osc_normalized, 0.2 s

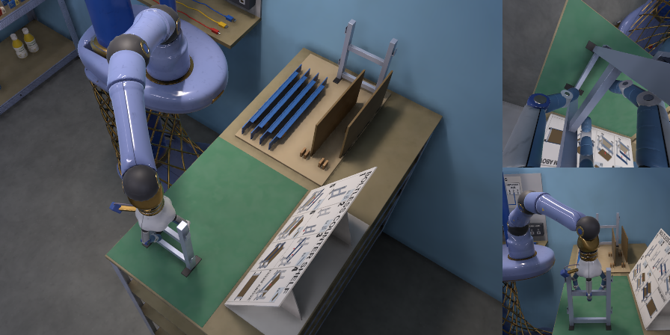R 449 -452 147, -1 8 -100, 0 100 8, 58, tips 0 -21 146, 39 23 147, -39 23 146. Base. Camera 938 -775 1259, -32 45 -83, 81 59 1

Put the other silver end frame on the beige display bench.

[0.000, 0.022, 0.123, 0.000, 0.000, 0.000, 0.19, 0.000, 0.000, 0.000, 0.000, 0.000, 0.000, 0.000, 0.000, 0.000, 0.000, 0.000, 0.000]
